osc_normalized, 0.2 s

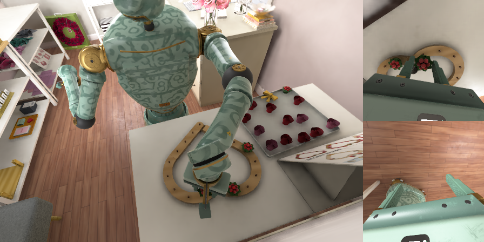R -88 -486 698, -17 -6 -98, -93 -32 19, 110. L 677 71 865, -1 1 -100, -54 -84 -1, 45. Base. Camera 833 1 1398, -63 8 -77, 20 98 -6

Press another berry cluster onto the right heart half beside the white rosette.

[0.000, 0.000, 0.000, 0.000, 0.000, 0.000, -1.00, -0.014, 0.011, -0.083, -0.006, 0.003, 0.000, 0.40, 0.000, 0.000, 0.000]
